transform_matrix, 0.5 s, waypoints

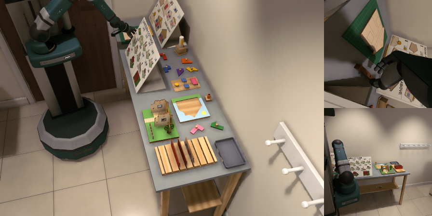R 26 618 833, 49 41 -77, -76 64 -13, 26, tips 15 26 124, 21 67 125, 4 68 125. Base. Camera 1618 10 2072, -58 30 -76, 44 90 1
matrix: -0.438 -0.755 0.488 0.026 -0.646 0.642 0.414 0.618 -0.626 -0.134 -0.769 0.833; gripper: 0.026; thumb: 0.015 0.026 0.124; index: 0.021 0.067 0.125; middle: 0.004 0.068 0.125
base: 0.000 0.000 0.000

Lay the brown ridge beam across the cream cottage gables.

matrix: -0.438 -0.754 0.490 0.030 -0.643 0.644 0.415 0.620 -0.628 -0.133 -0.767 0.797; index: 0.021 0.066 0.125; middle: 0.004 0.067 0.125
